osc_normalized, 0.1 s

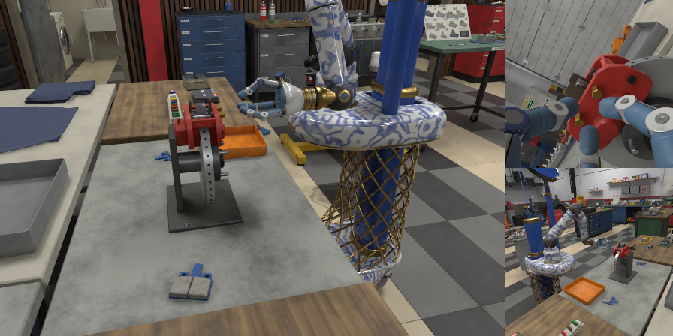R 447 294 1044, 100 -1 1, 1 2 -100, 22, tips 0 -19 147, 16 10 146, -16 10 146. Base. Camera 631 1157 1318, -20 -87 -46, -97 23 -1

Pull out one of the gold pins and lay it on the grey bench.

[0.022, -0.004, -0.010, 0.000, 0.000, 0.000, 0.69, 0.000, 0.000, 0.000, 0.000, 0.000, 0.000, 0.000, 0.000, 0.000, 0.000, 0.000, 0.000]
